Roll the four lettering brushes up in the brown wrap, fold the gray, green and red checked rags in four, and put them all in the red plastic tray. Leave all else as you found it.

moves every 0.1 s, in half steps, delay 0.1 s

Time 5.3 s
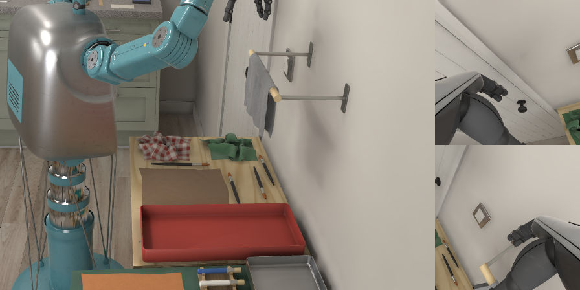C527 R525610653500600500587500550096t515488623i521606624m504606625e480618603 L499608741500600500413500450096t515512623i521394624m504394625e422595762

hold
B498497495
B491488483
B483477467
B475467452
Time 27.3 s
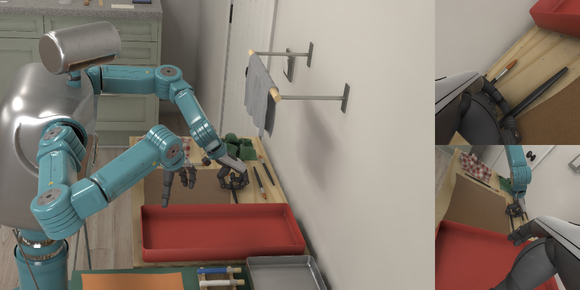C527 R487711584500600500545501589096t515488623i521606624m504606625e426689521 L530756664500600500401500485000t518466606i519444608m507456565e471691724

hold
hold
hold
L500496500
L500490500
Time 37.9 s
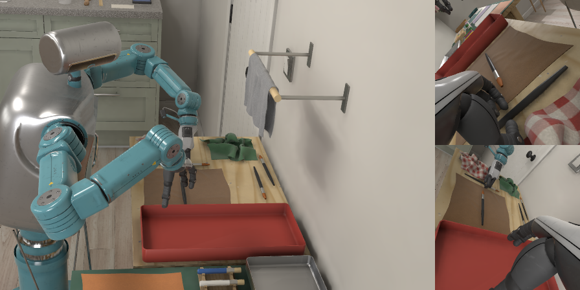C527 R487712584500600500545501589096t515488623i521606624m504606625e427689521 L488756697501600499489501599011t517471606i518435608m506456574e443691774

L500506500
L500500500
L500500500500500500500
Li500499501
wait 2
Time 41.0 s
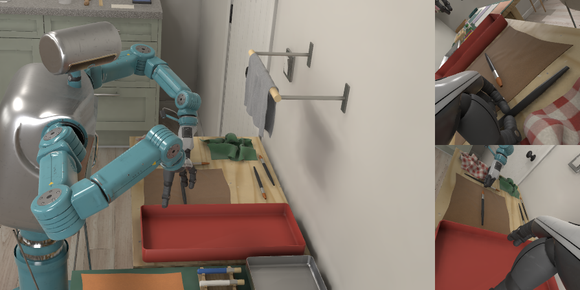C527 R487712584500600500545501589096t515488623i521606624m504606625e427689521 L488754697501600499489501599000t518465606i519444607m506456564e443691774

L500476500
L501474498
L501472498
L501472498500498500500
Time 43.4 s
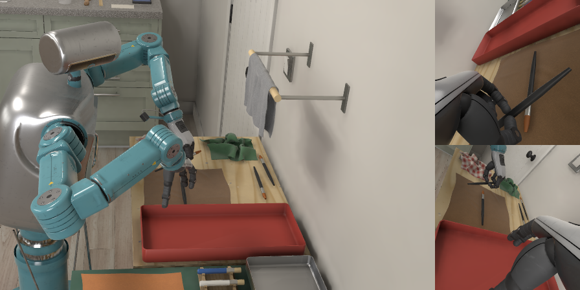C527 R487712584500600499545501589096t515488623i521606624m504606625e427689521 L487741677500600500422500563001t518465606i519444608m506455564e453677763

L500502478500474500500
L499504480500476500500
L499504480500476500500
L498504477500476500500e525496463
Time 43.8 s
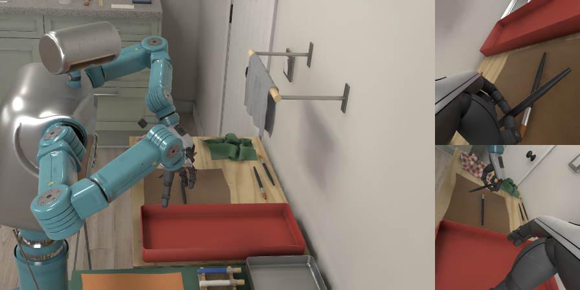C527 R487712584500600499545501589096t515488623i521606624m504606625e427689521 L487742673500600500412500547001t518465606i519444608m506455564e458678756

L498502477500476500500
L500502478500474500500
L500504478500474500500
L499504480500476500500
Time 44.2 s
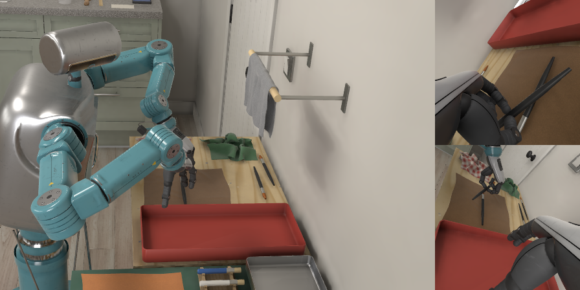C527 R487711584500600499545501589096t515488623i521606624m504606625e427689521 L487743668500600499405500530001t518465606i519444608m506455564e463678748

L499502480500478500500
L499504480500478500500
L500504483500480500500
L501502484501480498500
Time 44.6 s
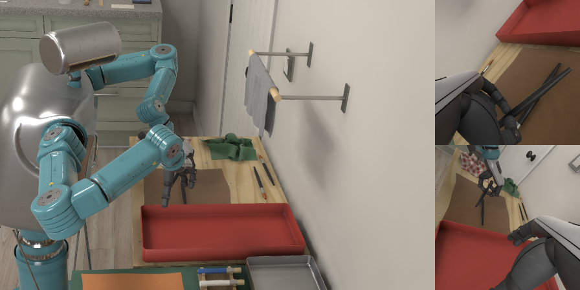C527 R487712584500600499545501589096t515488623i521606624m504606625e427689521 L487743664500600499401500514001t518465606i519444608m506455564e467679739

L500502486501482498500
L498504484500484500500e508496470
L499504487500486500500
L499506490500486500500
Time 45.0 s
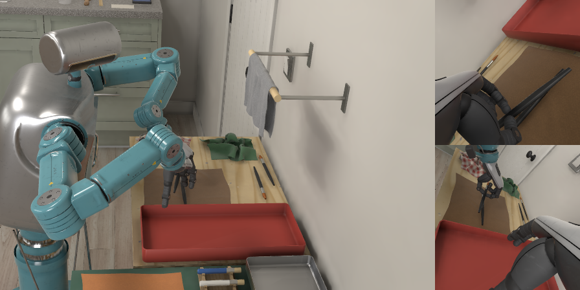C527 R487711584500600499545501589096t515488623i521606624m504606625e427689521 L487744661500600499400500501001t518465606i519444608m506455564e469679732

L500510493500488500500
L500512493500490500500
L501512496500490500500
L499512497500492500500
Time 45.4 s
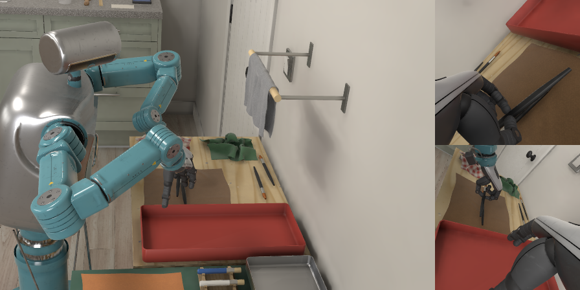C527 R487712584500600499545501589096t515488623i521606624m504606625e427689521 L487746659500600499400500492001t518465606i519444608m506455564e470681728

L500512500500494500500
L501510498500496500500
hold
Lt500498500i500504497
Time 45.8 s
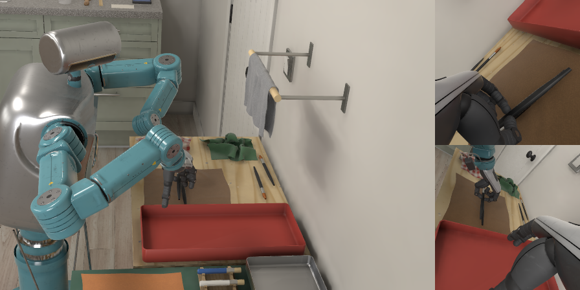C527 R487712584500600500545501589096t515488623i521606624m504606625e427689521 L487748659500600499401500489001t518465606i519444608m506455564e470682727

hold
hold
L500506500502496501500
L500512500502492501500t500496499
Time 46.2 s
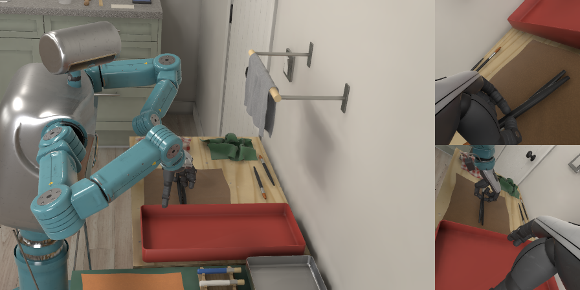C527 R487711584500600500545501589096t515488623i521606624m504606625e427689521 L487749659500600500401500488001t518466607i519445607m506455564e470682727

L499514497500492500500
L501512498500494500500
L501508498
L500504500500498500500
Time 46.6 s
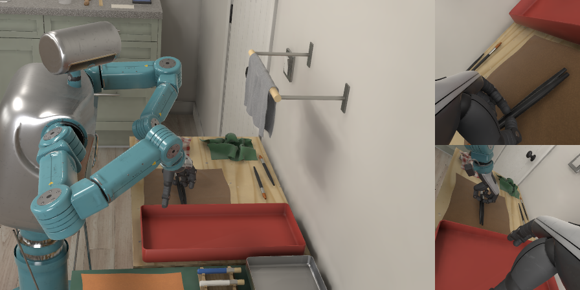C527 R487712584500600500545501589096t515488623i521606624m504606625e427689521 L487751658500600500401500484001t518466607i519445607m506455564e471684725

hold
L500500500
Lt500497498i500502499
Lt500499500i500501500
Lt500501500i500499500
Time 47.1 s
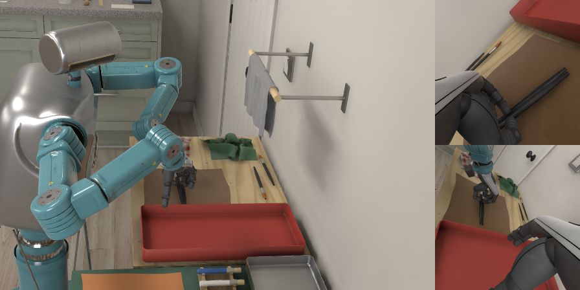C527 R487712584500600500545501589096t515488623i521606624m504606625e427689521 L487751658500600500401500483001t518466607i519445607m506455564e471684725

Lt500502500i500499500
Lt500503500i500498500
Lt500504500i499494500m500501503
Lt500502500i499494501m500501505
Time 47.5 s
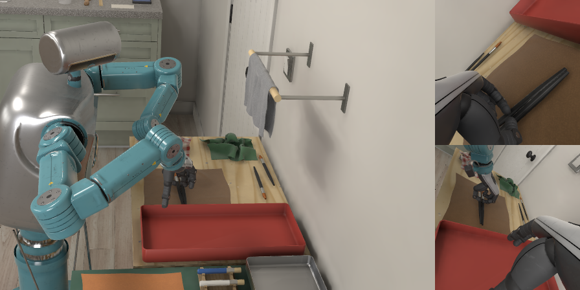C527 R487712584500600500545501589096t515488623i521606624m504606625e427689521 L487751658500600500401500483004t518468607i519444607m506455564e471684725

Lt500500499m500500506
Lm500500506
Li500499500m500500502
Lm500500502
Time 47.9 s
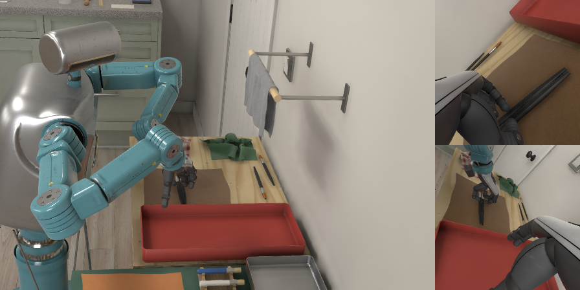C527 R487712584500600500545501589096t515488623i521606624m504606625e427689521 L487751658500600500401500483007t518469606i518438608m506456571e471684725

Lm500500502
hold
Lm500500502
hold
L500498500
L500488500
L502476501500502500500
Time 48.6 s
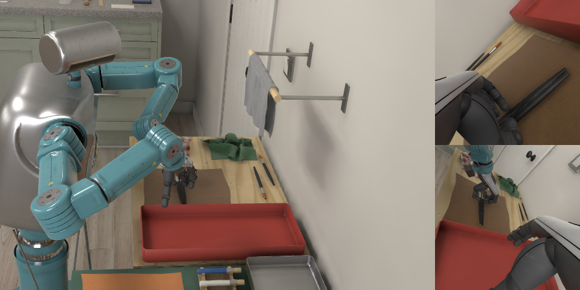C527 R487712584500600500545501589096t515488623i521606624m504606625e427689521 L487750658500600500401500483007t518469606i518437608m506456574e471684725

L506464502
L517456504500504500500e494466513
L535462512501502498500
L553470519
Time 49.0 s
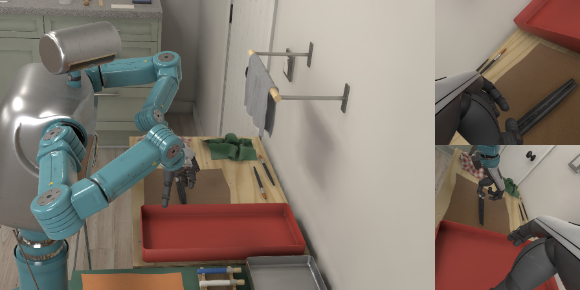C527 R487711584500600500545501589096t515488623i521606624m504606625e427689521 L491742660500600500401500485007t518469606i518437608m506456574e470678728

L565482522499500497500
L573486525501502496500
L574490526
L573490525501500496500e497498512
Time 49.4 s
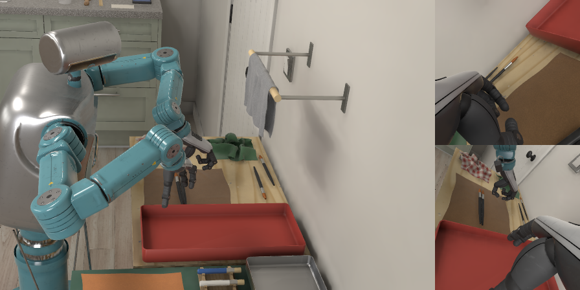C527 R487712584500600500545501589096t515488623i521606624m504606625e427689521 L506739665502600501401502486007t518469606i518437608m506456574e469678733

L566490523e497494508
L558490522501500496500
L544492517
L529496510
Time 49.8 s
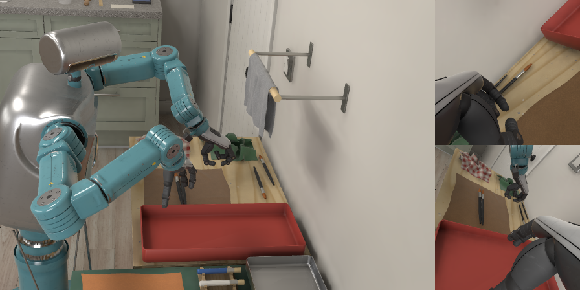C527 R487712584500600500545501589096t515488623i521606624m504606625e427689521 L519737669504600501401504486007t518469606i518437608m506456574e468678734

L514498504
L504500501
hold
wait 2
Lt500503504i499496506m500500504
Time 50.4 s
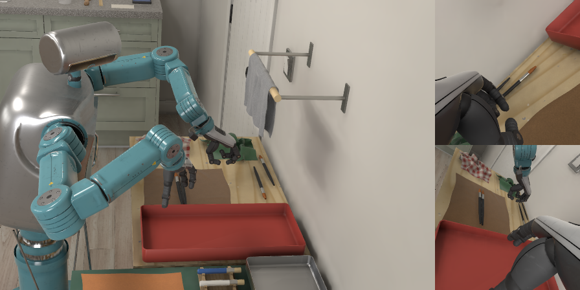C527 R487712584500600500545501589096t515488623i521606624m504606625e427689521 L520737670505600501401505486007t518469606i518437608m506456574e468678734

Lt500514514i499483516m499499520
Lt500528518i501467517m497478542
Lt499537513i502463509m498445546
Lt500527505i505475501m499445531
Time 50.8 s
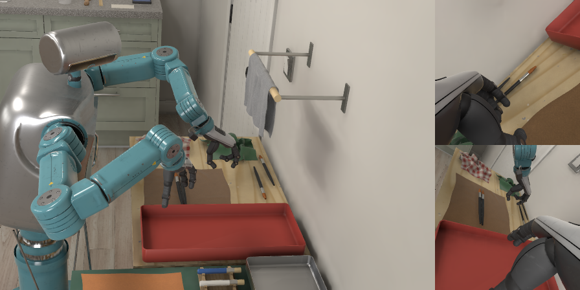C527 R487712584500600500545501589096t515488623i521606624m504606625e427689521 L520737670505600501401505486056t518494624i518406626m504439615e468678734

Lt498517499m500461510
Lt498508498i502496499m500480500
hold
Lm500494500
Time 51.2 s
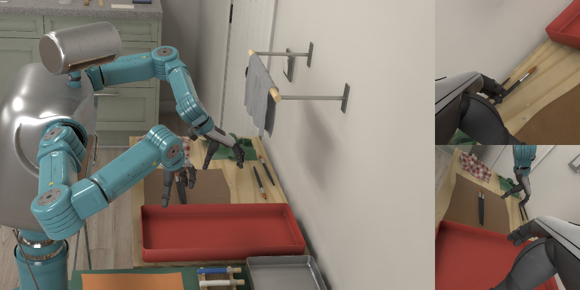C527 R487712584500600500545501589096t515488623i521606624m504606625e427689521 L520737670505600501401505486096t515511623i521395624m504396625e468678734

hold
Lt500498501i500506502m500502500
L503500499t500493501i500513501m500508500
L506502502t500489501i500516501m500512500
L509502501t500487501i500512500m500512500
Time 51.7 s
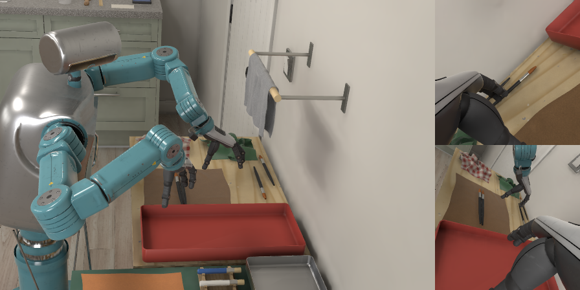C527 R487712584500600500545501589096t515488623i521606624m504606625e427689521 L521737670505600501401505486093t515509624i521404626m504399625e468678734

L513502502t500489501i500511500m500512500
L516502501t500494499i500513500m500512500
L518504502t500497498i500512500m500512500
L522504503499500502500t500493499i500512500m500512500
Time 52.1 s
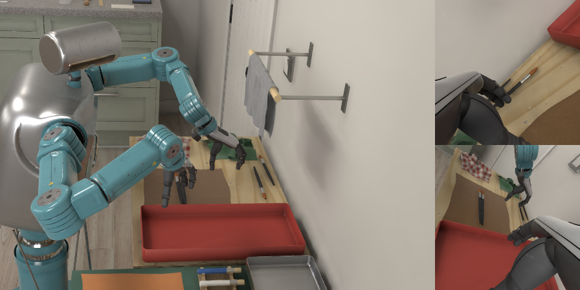C527 R487712584500600500545501589096t515488623i521606624m504606625e427689521 L524737670504600501401505486065t515496625i521419625m504414625e469679733

L524504504t500489500i500512500m500512500
L527506503t500488500i500511500m500512500
L528506505499500502500t500489500i500505500m500512500
L528506505t500489500i500503500m500505500
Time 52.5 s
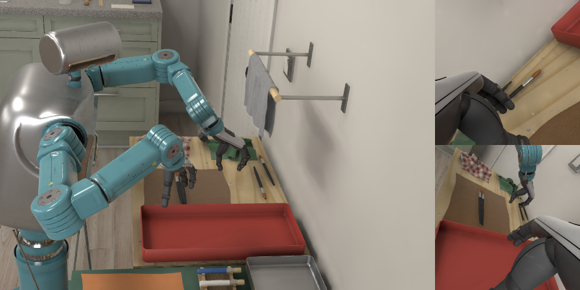C527 R487712584500600500545501589096t515488623i521606624m504606625e427689521 L529738671503600501401503486040t515485625i521433625m504428626e469681732

L529506503t500489500m500505500
L529506503500500500500t500499500i500503500m500501500e503500485
L530506506499500502500t500497499i500505499m500504499
L529504503t500497500i501500500m500501500
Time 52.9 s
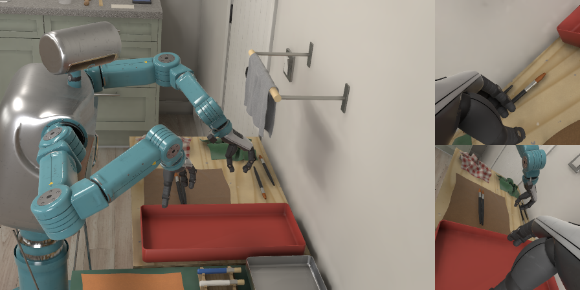C527 R487711584500600500545501589096t515488623i521606624m504606625e427688521 L536740672502600500401502486027t515476625i521435625m504434626e470682729

L529506503t500496500i500501500m500501500
L528506505500502500500t500499500i500497500m500499500
L528506505t499498500
L528508505500500500500
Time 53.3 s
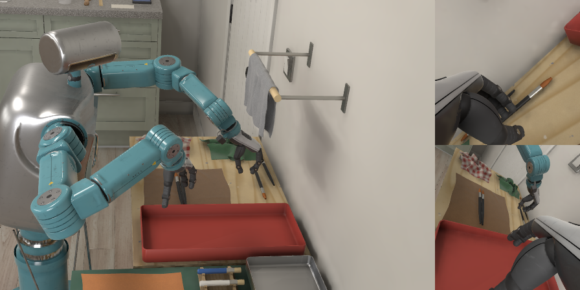C527 R487712584500600499545501589096t515488623i521606624m504606625e427689521 L542741673501600500401501487023t516474624i521436625m504435625e471684726

L527512503
L525512502500500500500t500499500
L522512503
L519512503500500500500
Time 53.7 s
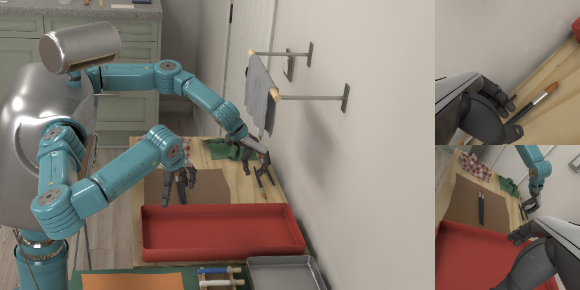C527 R487712584500600499545501589096t515488623i521606624m504606625e427689521 L548743674501600500401500486022t515472624i521434625m504434625e471687722

L518510502
L515508503
L512508501
L509508501
